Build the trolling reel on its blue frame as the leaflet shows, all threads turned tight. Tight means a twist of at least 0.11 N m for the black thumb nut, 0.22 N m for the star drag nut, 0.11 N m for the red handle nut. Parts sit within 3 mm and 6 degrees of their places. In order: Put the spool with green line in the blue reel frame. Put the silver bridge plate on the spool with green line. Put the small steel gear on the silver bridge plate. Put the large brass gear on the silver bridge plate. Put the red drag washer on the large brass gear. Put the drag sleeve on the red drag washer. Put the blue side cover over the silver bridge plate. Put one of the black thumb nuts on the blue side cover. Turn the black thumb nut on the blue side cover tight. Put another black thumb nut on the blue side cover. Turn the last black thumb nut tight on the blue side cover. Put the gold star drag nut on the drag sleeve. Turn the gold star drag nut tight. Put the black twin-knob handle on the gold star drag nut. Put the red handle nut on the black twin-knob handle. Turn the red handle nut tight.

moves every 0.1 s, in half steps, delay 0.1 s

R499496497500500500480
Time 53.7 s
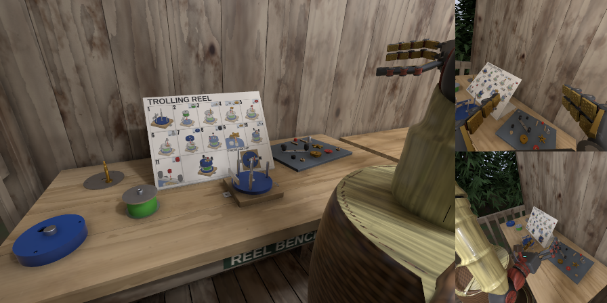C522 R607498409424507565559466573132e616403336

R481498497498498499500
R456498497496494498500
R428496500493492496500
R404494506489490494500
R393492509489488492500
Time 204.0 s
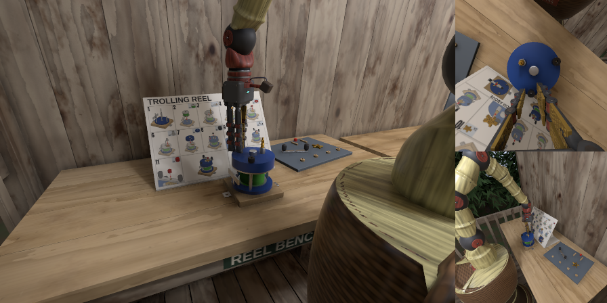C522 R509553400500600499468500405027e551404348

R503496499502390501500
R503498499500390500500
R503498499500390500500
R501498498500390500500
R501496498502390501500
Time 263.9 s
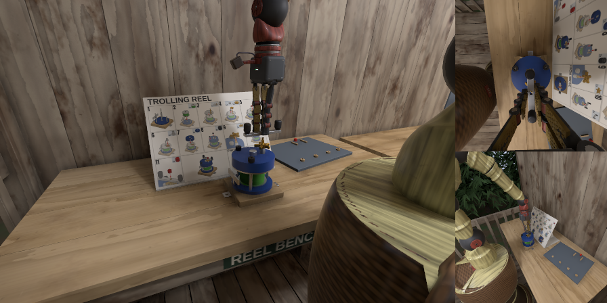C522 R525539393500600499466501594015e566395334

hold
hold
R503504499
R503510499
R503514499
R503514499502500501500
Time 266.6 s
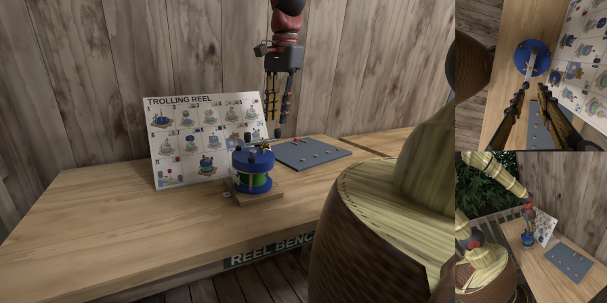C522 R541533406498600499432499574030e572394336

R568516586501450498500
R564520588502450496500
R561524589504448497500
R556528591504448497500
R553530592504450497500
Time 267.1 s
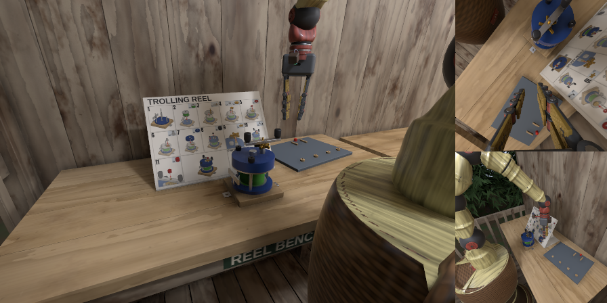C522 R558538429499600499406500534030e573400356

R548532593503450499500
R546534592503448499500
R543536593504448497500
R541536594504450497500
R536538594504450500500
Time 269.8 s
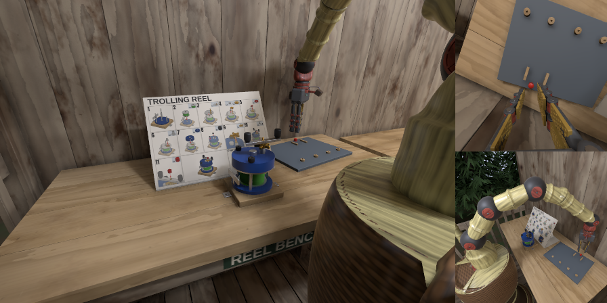C522 R583570493500600500436500424030e581442405

R500540496
R501534498502500501477
R502526496
R500518496
R500508496501500498500
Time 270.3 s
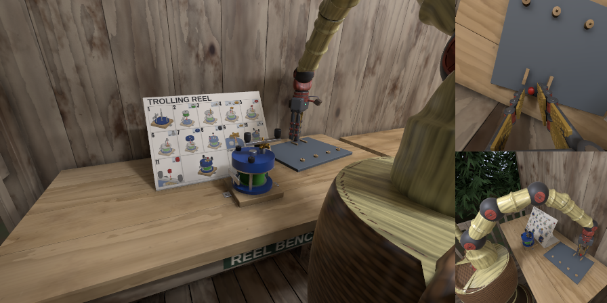C522 R583579493499600500436500424029e581447408

hold
hold
hold
hold
hold
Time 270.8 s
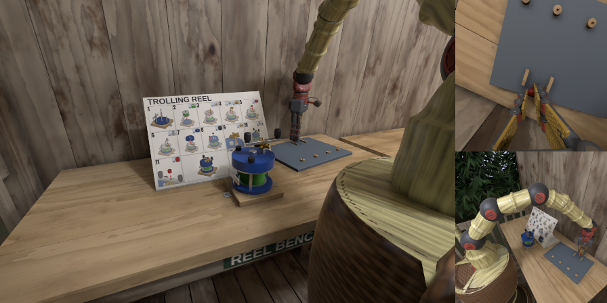C522 R583580493500600500436500424014e581447408

R497472496500492500500
R496446491500482500500
R485424472500464500500
R474418450500448500500
R463420433500438500500
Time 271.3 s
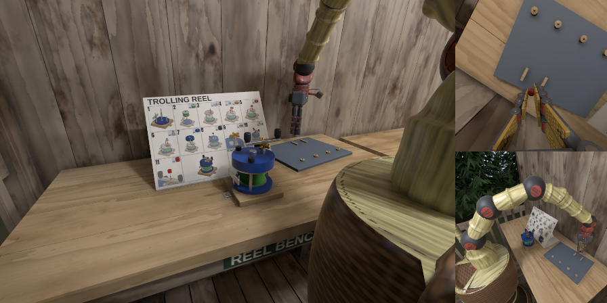C522 R580566488500600501457501410013e580435401

R458430421498436499500
R454440417498436499500
R451446413498434499500
R450452410497434501500
R451454408497436501500
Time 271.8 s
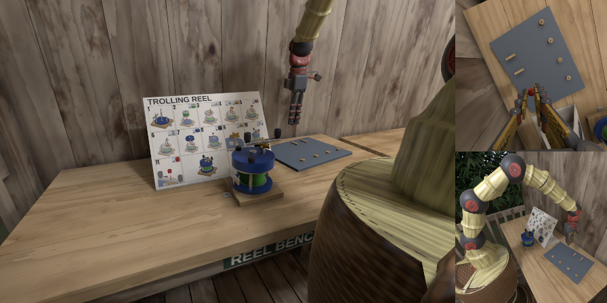C522 R567551466500600501517501401013e574417382

R449458408497436501500
R449460405498434499500
R449462405498434499500
R449464405497436501500
R447466404497436501500
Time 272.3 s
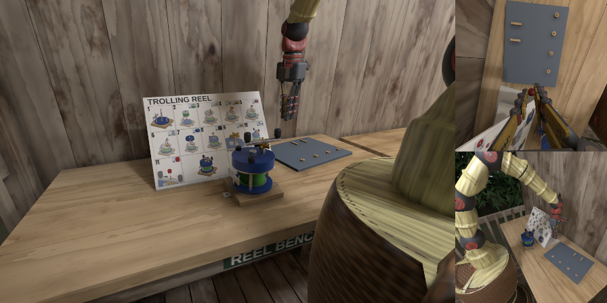C522 R553540441500600501571501429013e570404362

R447468404497434501500
R447470404497434501500
R447472404497436501500
R447476404497436501500
R448480402497434501500
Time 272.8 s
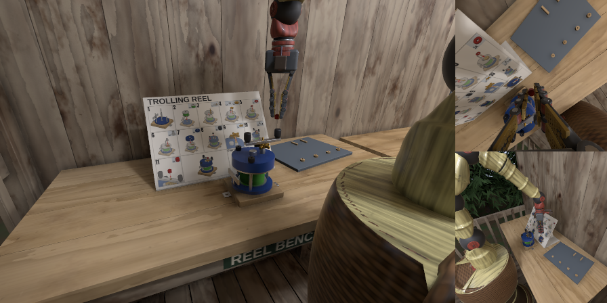C522 R538533416501600501598500483013e568396342

R449486405497436501500
R453494409497440501500
R462506426497450501500
R472514447496462503500
R485516472496474503500
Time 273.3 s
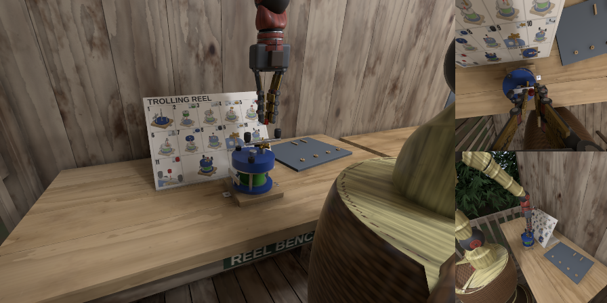C522 R526533395501600500595499532013e569394330

R495514488499486502500
R500508496499494502500
R504502497
hold
hold
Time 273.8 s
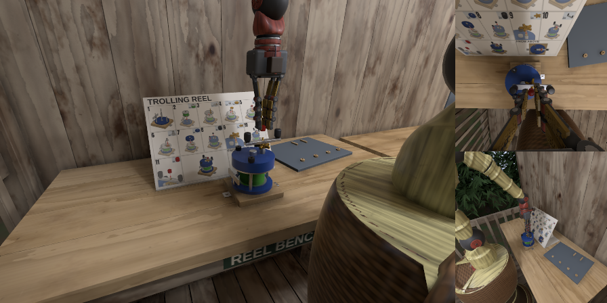C522 R525536393500600499592500539013e568394331

R503498499
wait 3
R504498500
R506498501
hold
hold
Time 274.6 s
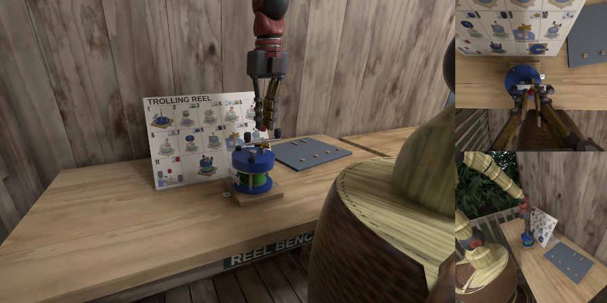C522 R525536394500600499592500539013e568394331

hold
R503508499
R503518499
R502516501
R502508501
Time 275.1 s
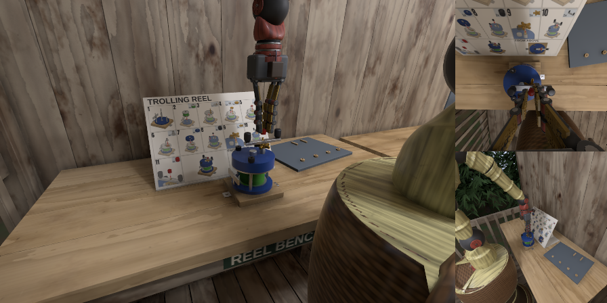C522 R525539394500600499592500539013e566395333

R503502499
R504500497
hold
hold
hold
R503504499
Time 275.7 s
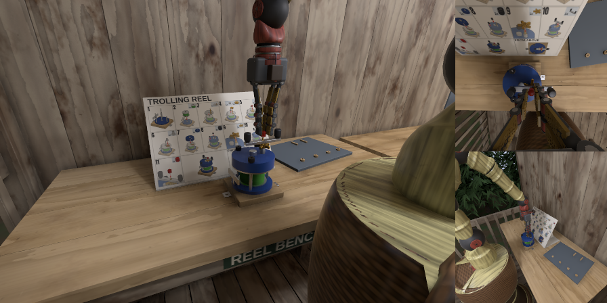C522 R525540394500600499592500539013e566396334

R503510499
R503510499
R503508499
R503504499
hold
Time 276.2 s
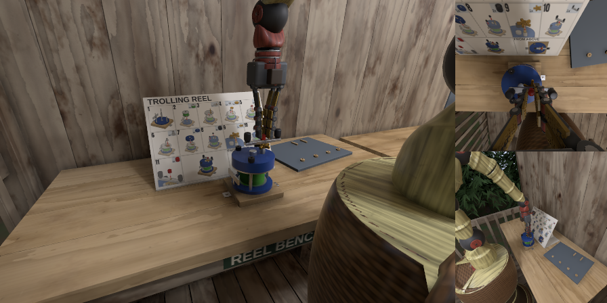C522 R525542394500600499592501539014e565396335

hold
R503502499501546498500
R503502499501592498500
R504502500500608500500
R504502500500610500500
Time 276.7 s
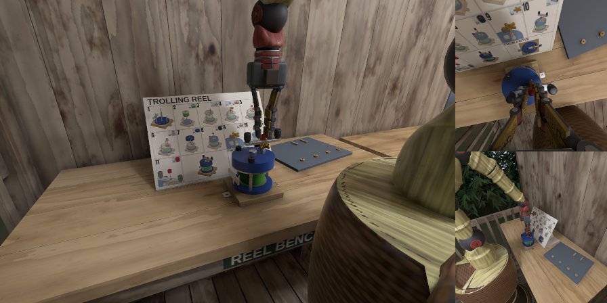C522 R525542394500600500600500497013e565396335

R504502500500612500500
R504502500500612500500
R504502500500612500500
R504502500498612499500
R504502500497612501500
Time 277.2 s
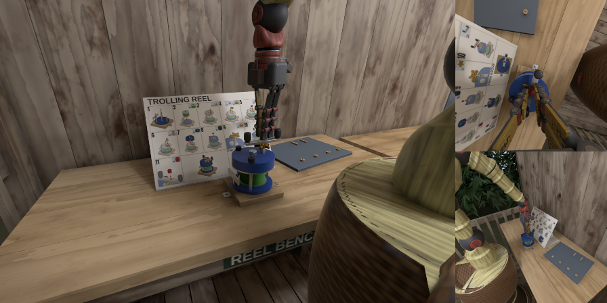C522 R525542394500600500547500412013e565396335

R504502500499612502500
R505500498500612500500
R505500498498612499500
R505500498498612499500
R505500498500610500500
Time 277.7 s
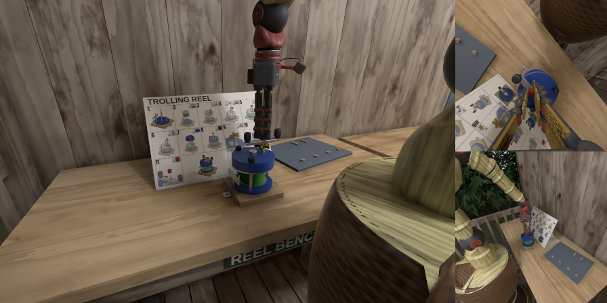C522 R526542394500600500448500415013e565396335

R505500498500610500500
R504500497499612502500
R504500497499612502500
R504500497497612501500
R504500497497612501500
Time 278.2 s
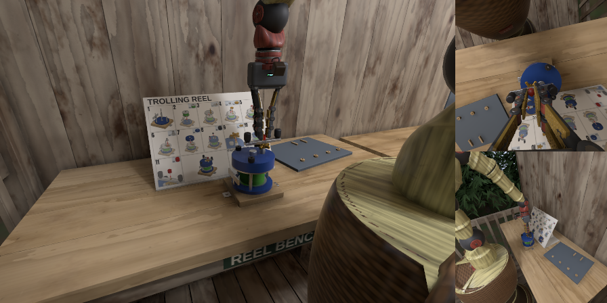C522 R526542394500600500400500502013e565396335

R504500497500612500500
R504500497500612500500
R504500497500612500500
R503500499499612502500
R503500499499612502500
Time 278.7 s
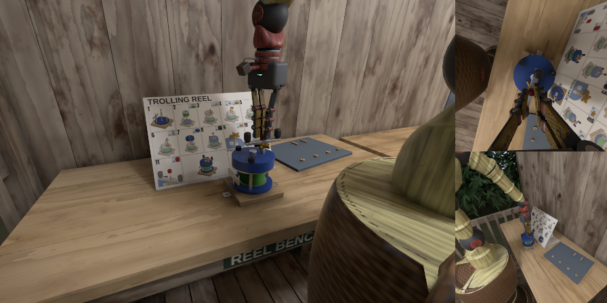C522 R526542393500600500451500587013e565396335

R501498498500612500500
R501498498498612499510
R503498499497612501508
R503498499500604500500
R503498499500564500500
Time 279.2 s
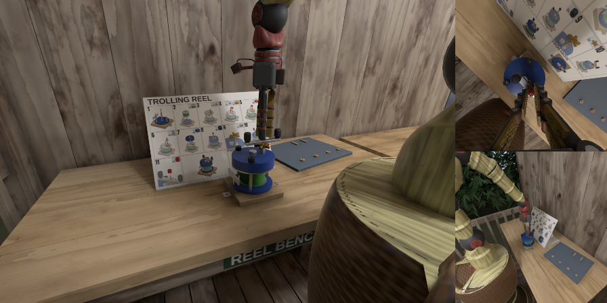C522 R525543393500600500551500586014e565396335

hold
hold
hold
hold
hold
R503498499502454501500
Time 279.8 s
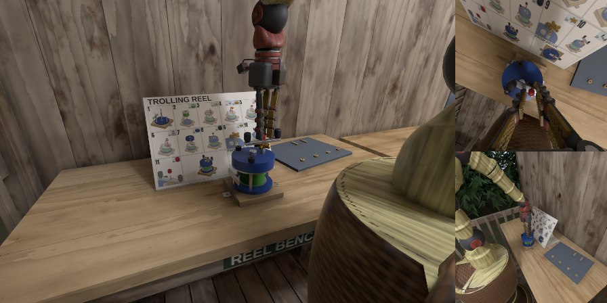C522 R525543393500600500566500575022e565396335

R503498499502408501500
R504496497500392500500
R504496497500390500500
R503498499500390500500
R504498500500390500500
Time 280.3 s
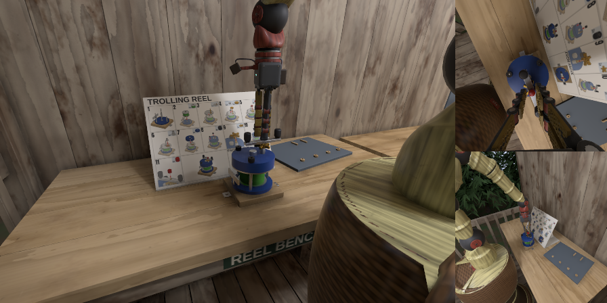C522 R526543393500600500476500597022e565396335

R504498500502390501500
R504496500502390501500
R504496500500390500500
R503496499500390500500
R503498499500390500500
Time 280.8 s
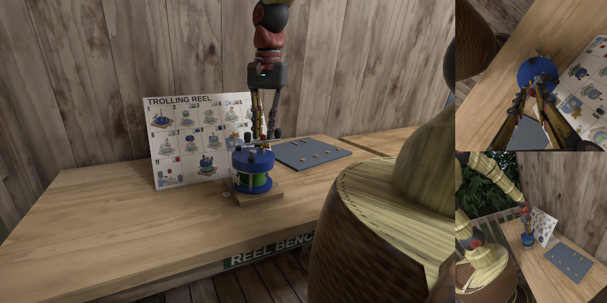C522 R526543393500600500404500528022e565396335

R504498500500390500500
R504498502500390500500
R502498501502390501500
R503498499502390501500
R503496499500390500500
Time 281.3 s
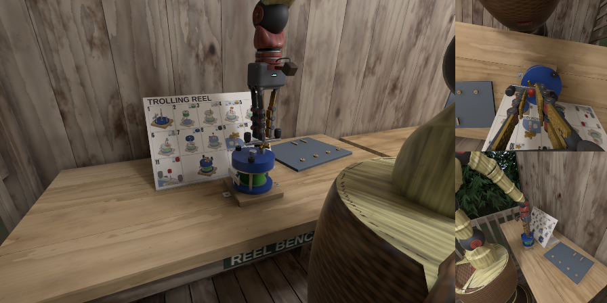C522 R526543394500600500427500431022e565396335

R502496501500390500500
R502498501500390500500
R503498499502390501500
R501498498502390501500
R501496498502392501500
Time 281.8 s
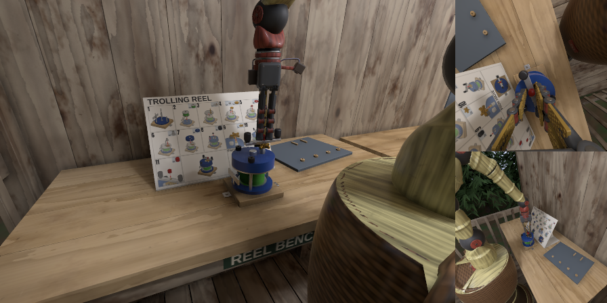C522 R526543394500600500522500403022e565396335

R503496499500392500500
R503498499500390500500
R503498499502390501500
R503498499502390501500
R504496497500390500485
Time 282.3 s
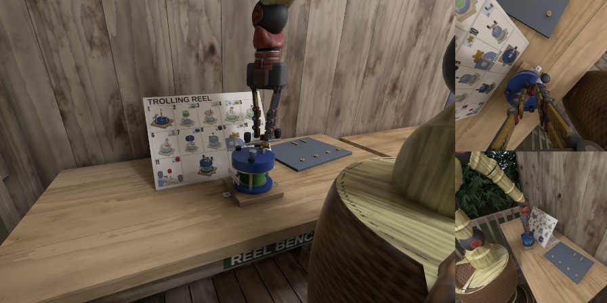C522 R526543394500600500595500470022e565396335

R501496498500390500500
R501496498502398501500
R503498499502436501500
R503498499500478500500
hold
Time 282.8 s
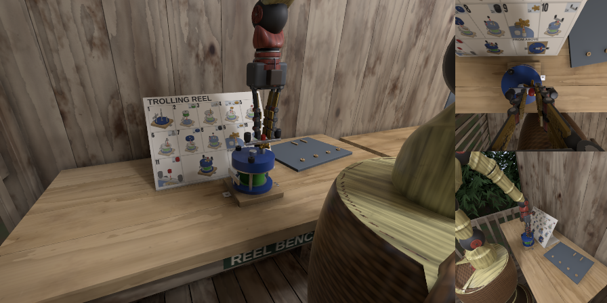C522 R525543393500600500592500539015e565396335

R503496499
hold
hold
R503496499500546500500
R503496499500592500500
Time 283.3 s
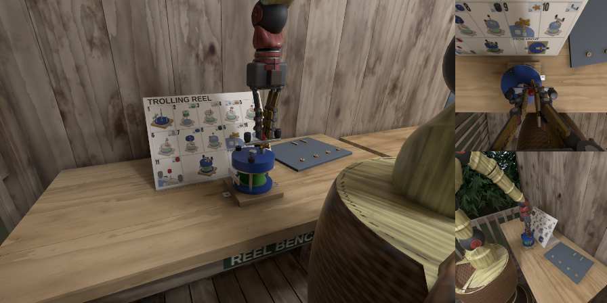C522 R525543393500600500597500525014e565396335

R502496501500608500500
R502496501500610500500
R504496502500610500500
R504496500500610500500
R504496500500610500500
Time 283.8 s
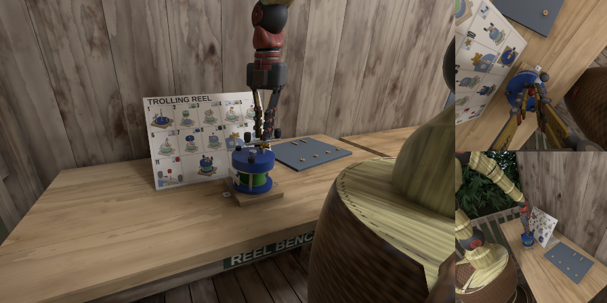C522 R525543394500600500571500430014e565396335

R504496500499610502500
R504496500499610502500
R504496500498610499500
R504496500498610499500
R504496500498610499500
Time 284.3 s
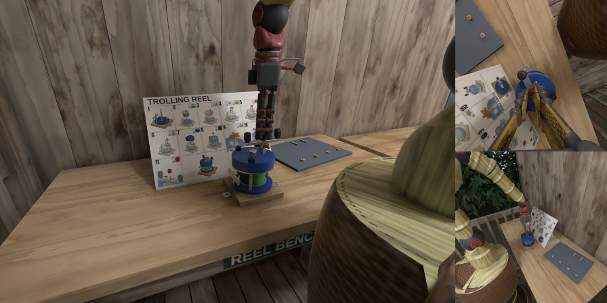C522 R526543394500600500475500403014e565396335

R505496498498610499500
R505496498499610502500
R505496498499610502500
R505496498498610499500
R504496497498610499500
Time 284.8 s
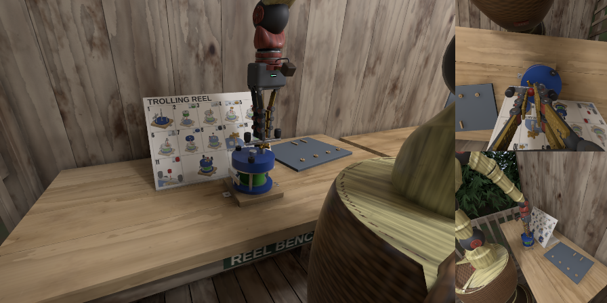C522 R526543394500600500404500473014e565396335

R504496497499610502500
R504496497499610502500
R504496497499610502500
R504496497500610500500
R504496497498610499500
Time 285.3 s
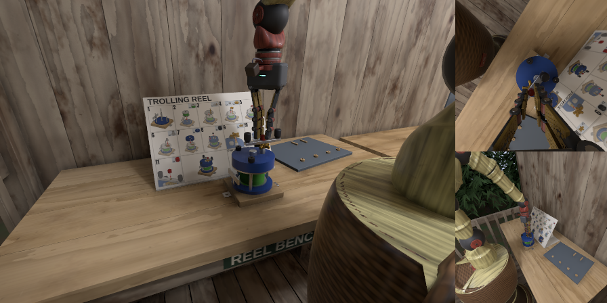C522 R526543394500600500428500569014e565396335

R504496497497610501500
R504496497499610502500
R503496499500610500500
R501496498500610500510
R503496499500610500508
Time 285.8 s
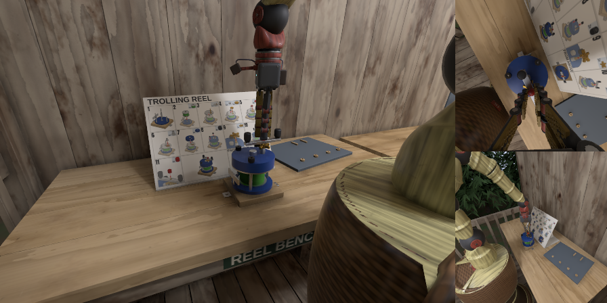C522 R526543393500600500523500597014e565396335

R503496499498604499500
R503496499498564499500
R503498499500522500500
hold
hold
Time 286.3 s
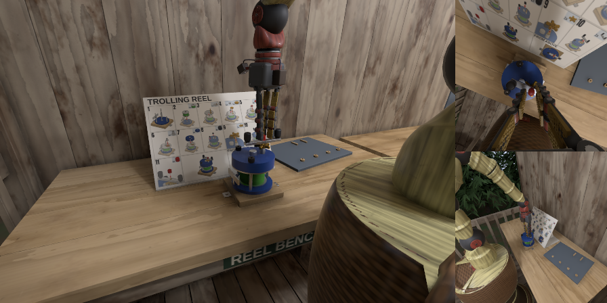C522 R526543393500600500567500574022e565396335

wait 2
R503496499500454500500
R503496499502408501500
R503498499502390501500
R503498499500390500500
R504498500500390500500
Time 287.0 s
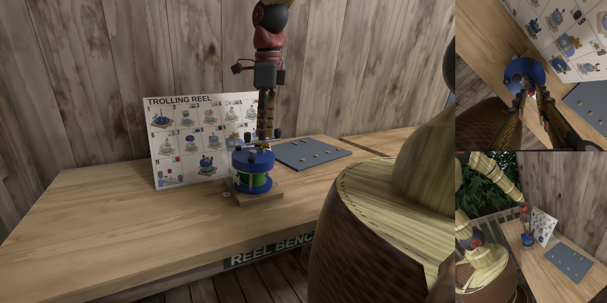C522 R526543393500600500508500600022e565396335

R504496500500390500500
R504496500500390500500
R503496499502390501500
R503498499502390501500
R503498499500390500500
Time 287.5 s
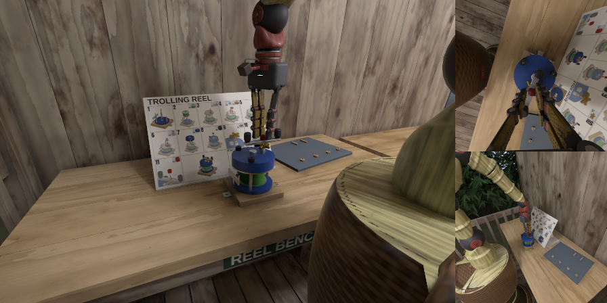C522 R526543393500600500418500557022e565396335

R504498502500390500500
R504498502500390500500
R503496499500390500500
R503496499500390500500
R502496501502390501500
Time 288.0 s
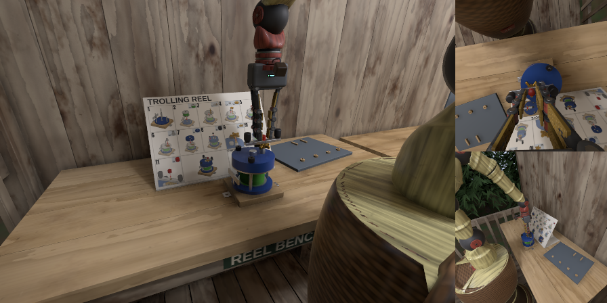C522 R526543394500600500409500458022e565396335

R502498501502390501500
R503498499500390500500
R503498499500390500500
R503498499502390501500
R503498499502390501500
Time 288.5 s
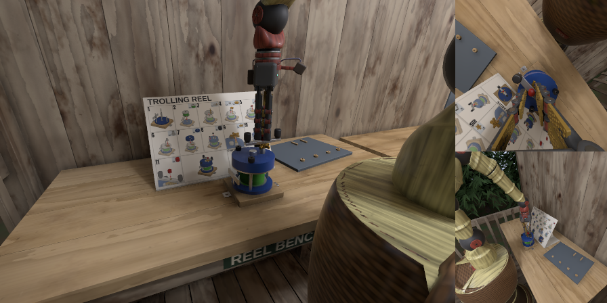C522 R526543394500600500491500400022e565396335

R501496498500390500500
R501496498500390500500
R503498499502390501500
R503498499502390501500
R503496499502390501500
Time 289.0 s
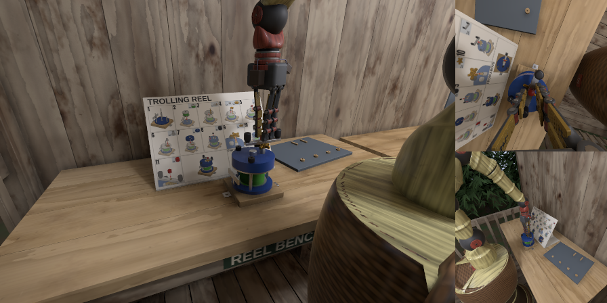C522 R526543394500600500581500442022e565397335

R501496498502390501485
R504498497500390500500
R504498497500398500500
R503496499500436500500
hold
